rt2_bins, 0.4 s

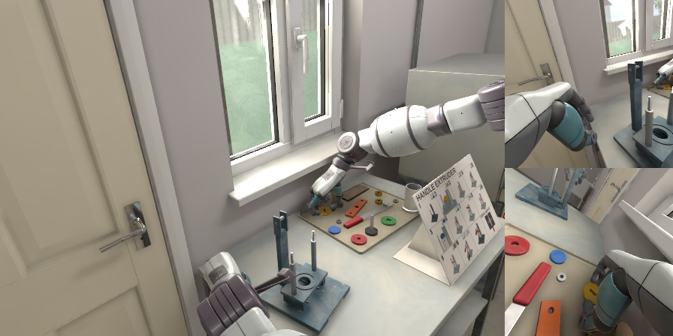R 723 -675 2, 4 -3 -100, 76 65 1, 24, tips 24 27 133, 25 89 134, 8 54 81. L 834 -164 116, 0 -48 -88, -79 54 -30, 20, tips 22 -38 153, 30 -78 154, 6 -78 155. Base. Camera 575 329 663, 34 -84 -42, -94 -33 -9

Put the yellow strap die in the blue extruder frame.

0 126 134 155 128 128 127 236 128 128 128 127 127 128 128 129 127 128 128 128 128 128 128 213 128 128 128 128 128 128 128 128 128 128 128 128
